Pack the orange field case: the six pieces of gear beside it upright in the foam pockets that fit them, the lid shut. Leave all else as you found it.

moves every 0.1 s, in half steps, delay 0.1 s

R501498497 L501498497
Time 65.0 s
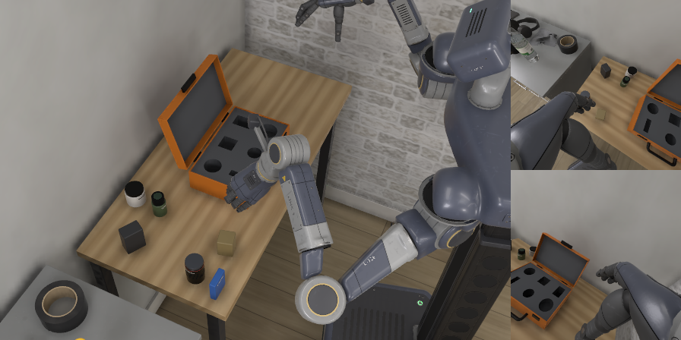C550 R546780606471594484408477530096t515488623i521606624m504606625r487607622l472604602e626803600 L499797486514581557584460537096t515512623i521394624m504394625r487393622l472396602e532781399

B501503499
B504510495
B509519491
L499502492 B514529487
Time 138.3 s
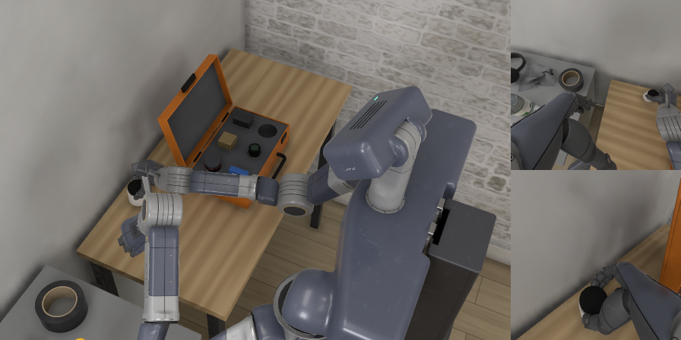C550 R422858531443582497495500600049t514514624i524576626m507579625r491541557l479541552e532824493 L444797453528581552591460513096t515512623i521394624m504394625r487393622l472396602e454781360

R579436482501512496500e538524495
R581442490501512496500e535520492
R584446502500514494500r500501499l500500499e533518492
R585450512500514494500e530514496
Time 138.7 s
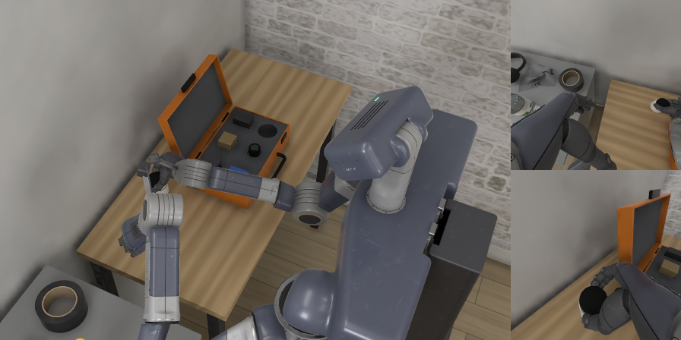C550 R439845528446584503504500600049t515514624i524576626m507579625r490542557l478542552e541829491 L445797453528581552591460513096t515512623i521394624m504394625r487393622l472396602e454781360

R585456525500512494500
R585458535498512494500
R585464546498514494500
R581470554500512494500
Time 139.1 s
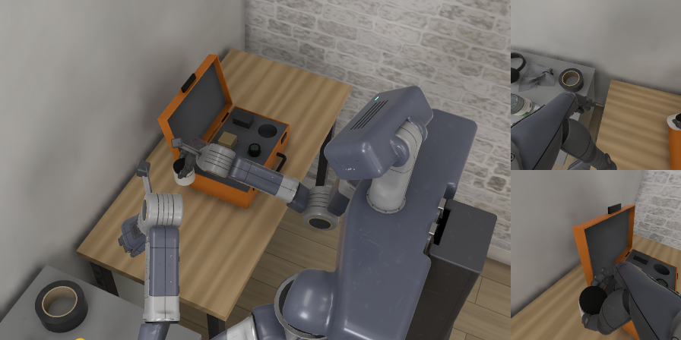C550 R458836534450586507514500599049t515514624i524576626m507579625r490542556l478542551e547832490 L445797453528581552591460513096t515512623i521394624m504394625r487393622l472396602e454781360

R577476560500512494500
R575480562500512494500
R574484565498512494500
R574490565499512496500
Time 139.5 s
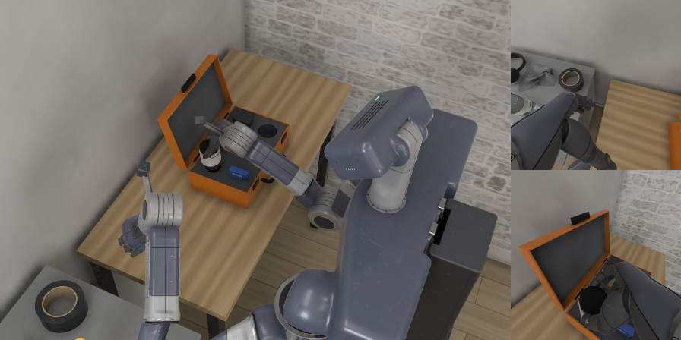C550 R475831548455589511523500597049t515514624i524576626m507579625r490542556l478542551e551832492 L445797453528581552591460513096t515512623i521394624m504394625r487393622l472396602e454781360

R573494567501512496500
R571498568501512496500t503520497r500501500
R569504569499512496500
R569512569498512494500
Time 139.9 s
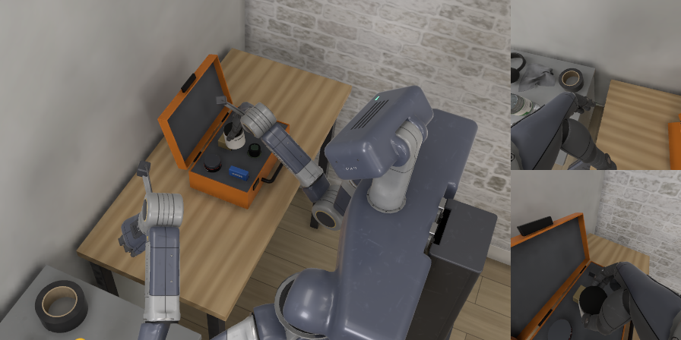C550 R491831563459590514532500595049t515514624i524576626m507579625r490543556l478542551e554833493 L445797453528581552591460513096t515512623i521394624m504394625r487393622l472396602e454781360

R567518569498512494500
R564524566499510496500e514498516
R557528558499510496500
R550532550501510496500
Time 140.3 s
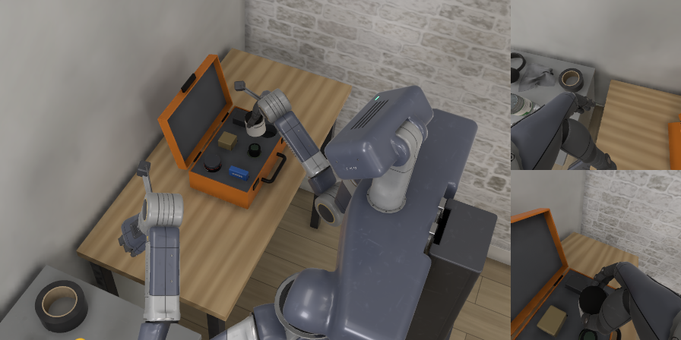C550 R506836579463592515540501592049t516514625i524576626m507579625r490543556l478542551e557832496 L445797453528581552591460513096t515512623i521394624m504394625r487393622l472396602e454781360

R534530535501506497500
R519526519
R508512506500502500500
hold
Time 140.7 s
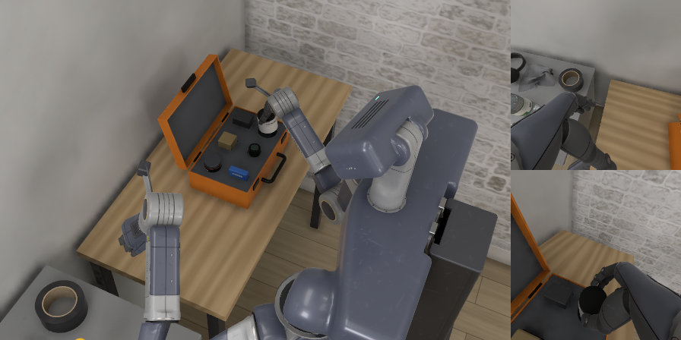C550 R512843586465592516543500590049t516514625i524576626m507579625r490543556l478542551e558833496 L445797453528581551591460513096t515512623i521394624m504394625r487393622l472396602e454781360

R501498497
hold
hold
R501500497499500498500
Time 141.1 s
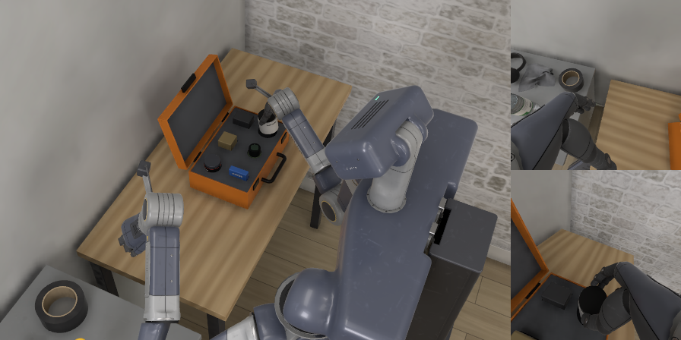C550 R512843586466592517543500590049t516514625i524576626m507579625r490543556l478542551e558833496 L445797453528581551591460513096t515512623i521394624m504394625r487393622l472396602e454781360

R501506497t500520497
R499508498
R499506498
R499502498
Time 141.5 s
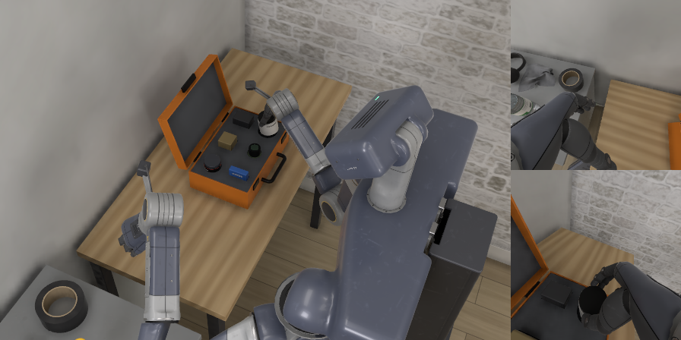C550 R512845586466593516544500590049t515514625i524576626m507579625r490543556l478542551e558833495 L445797453528581551591460513096t515512623i521394624m504394625r487393622l472396602e454781360

R498502501
R496502501
R496502501501500502500
R499504498502500506500
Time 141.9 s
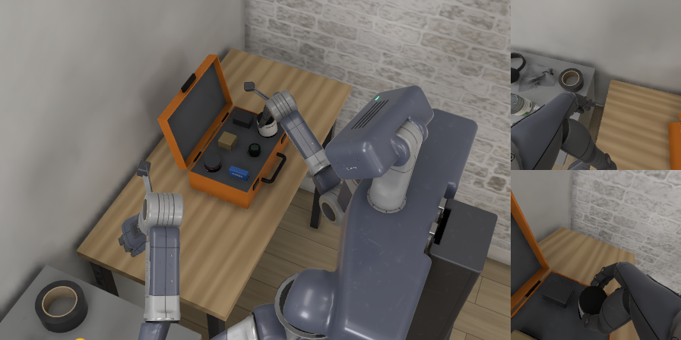C550 R511846586466593516543500590049t515514625i524576626m507579625r490543556l478542551e558833496 L445797453528581551591460513096t515512623i521394624m504394625r487393622l472396602e454781360

R505506496503500508500
R507506495505500509500
R509508495506500511500
R509508497506500511500
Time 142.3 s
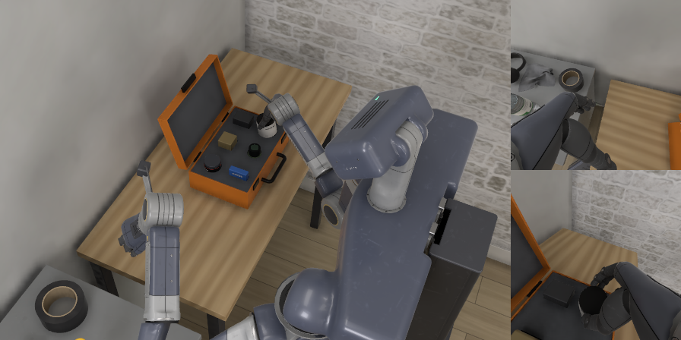C550 R511848586461590519543500590049t515514624i524576626m507579625r490543556l478542551e561835491 L445797453528581552591460513096t515512623i521394624m504394625r487393622l472396602e454781360

R508508497505500509500
R509508495503500509500t503520497
R509508495503500509500
R507508495505500507500
